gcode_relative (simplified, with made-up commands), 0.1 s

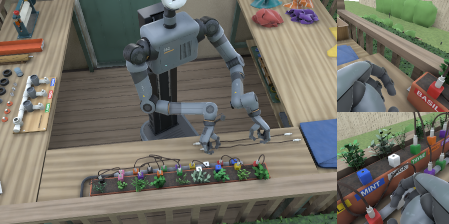R 598 -54 75, 65 19 -74, 17 -98 -11, 8, tips 17 29 108, 25 64 109, 6 44 75, -13 40 67. L 683 147 120, 39 -55 -74, -76 -65 8, 9, tips 17 -29 108, 25 -64 109, 6 -44 75, -13 -40 67. Base. Camera 1157 -604 1412, -54 28 -80, 49 87 -3

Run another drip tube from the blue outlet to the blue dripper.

T1 G91 G1 X-8.1 Y0.8 Z-0.2 A-2.3 B2.4 C1.7 S8.0
T2 G91 G1 X-4.9 Y13.2 Z-2.7 A3.5 B0.3 C-1.7 S8.3
